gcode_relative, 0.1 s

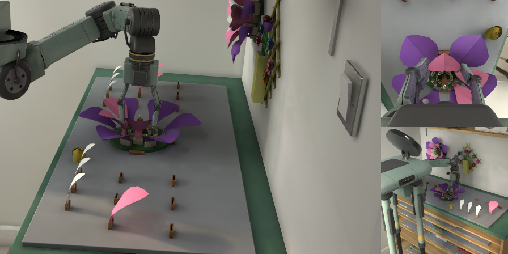R 590 -75 113, 0 0 -100, -100 1 0, 70. Base. Camera 668 -1512 695, 4 92 -39, 100 -1 8

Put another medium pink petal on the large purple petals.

G91 G1 X0.1 Y0.1 Z-2.2 A0.0 B0.0 C0.0 S69.3
